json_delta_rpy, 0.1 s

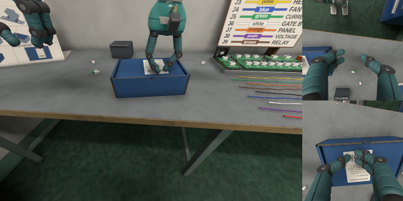R 495 -32 892, 3 5 -100, -10 99 5, 9, tips 0 -14 145, 12 12 147, -12 12 147. L 416 242 986, 0 1 -100, 0 100 1, 39, tips 0 29 146, 12 -27 147, -12 -28 147. Base. Head 0 42. Camera 191 0 1024, 74 0 -67, 0 -100 0

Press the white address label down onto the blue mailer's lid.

{"right": {"position": {"x": 9.6, "y": 1.1, "z": 1.6}}}
